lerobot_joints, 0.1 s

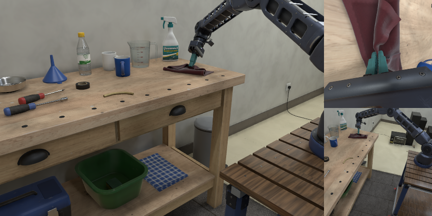R joints 23 61 7 55 22 86 -42, 1007 -282 663, -18 55 -82, -26 78 57, 4. Camera -74 772 1021, 73 -57 -38, -62 -79 0
{"j1.pos": 22.6, "j2.pos": 61.2, "j3.pos": 6.5, "j4.pos": 55.2, "j5.pos": 21.9, "j6.pos": 86.2, "j7.pos": -42.4, "grip.pos": 4}

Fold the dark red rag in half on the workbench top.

{"j1.pos": 22.7, "j2.pos": 61.4, "j3.pos": 6.6, "j4.pos": 54.8, "j5.pos": 22.0, "j6.pos": 86.4, "j7.pos": -42.5, "grip.pos": 0}
